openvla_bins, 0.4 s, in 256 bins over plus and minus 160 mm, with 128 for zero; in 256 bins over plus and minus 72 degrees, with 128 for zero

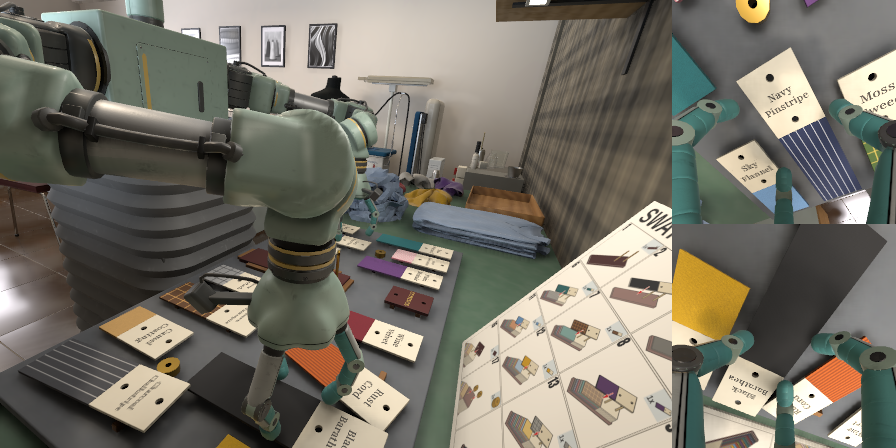R -44 179 334, -8 94 34, 43 -27 86, 59, tips 0 -40 147, 31 19 146, -31 19 146. L 30 14 802, -8 94 34, -44 27 -86, 92, tips 0 54 146, 47 -27 147, -47 -27 146. Base. Camera 330, 8 -94 -34

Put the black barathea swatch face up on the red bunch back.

128 126 127 128 128 128 80 128 128 128 128 128 128 128 128 128 128 128 128 128 128 128 166 128 128 128 128 128 128 128 128 128 128 128 128
